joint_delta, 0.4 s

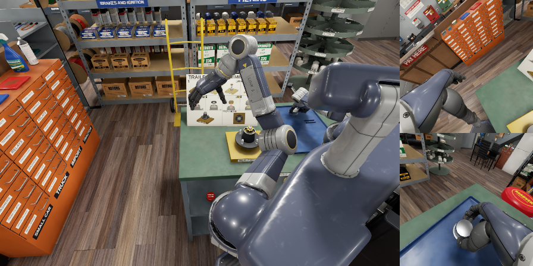R joints 72 77 -94 56 41 -62 105, 510 -680 29, 34 -5 -94, -15 -99 0, 44, tips 15 16 124, 24 75 125, 6 74 125, -10 40 66, -21 39 60. L joints -63 97 39 65 -99 -114 43, 484 5 375, 2 -10 -99, -56 -82 8, 96, tips 15 12 123, 21 -106 124, 4 -106 125, -13 -107 122, -28 -104 102. Torso joints 578. Base. Camera -29 370 813, 61 -39 -69, -55 -84 -2

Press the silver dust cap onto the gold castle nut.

R500500500500500500500482t501522496i499488498m500490497r500500495l501501495 B500500500
